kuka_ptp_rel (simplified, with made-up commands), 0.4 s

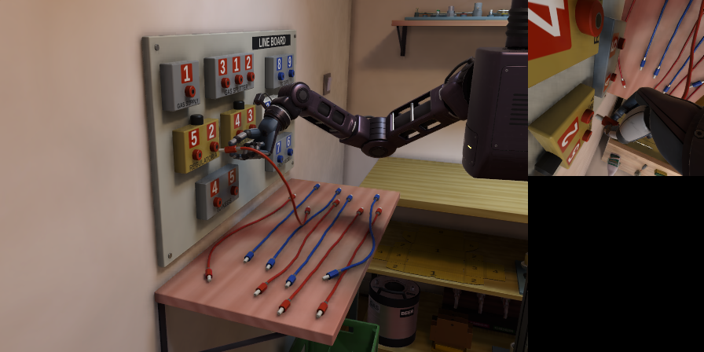R joints 47 32 -32 98 68 -70 166, 598 -60 276, 60 80 -2, -3 0 -100, 3, tips 16 29 105, 13 51 105, 6 38 53, -9 37 46, -19 35 43. Torso joints 820. Base. Camera 298 962 547, 21 -93 -30, -98 -22 0

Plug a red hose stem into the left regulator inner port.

PTP_REL {A1 -3.90, A2 0.57, A3 0.09, A4 4.70, A5 -7.41, A6 5.92, A7 -0.59}
GRIP(0.0)
SET_thumb({thumb_x -1.3, thumb_y -0.3, thumb_z -0.4})
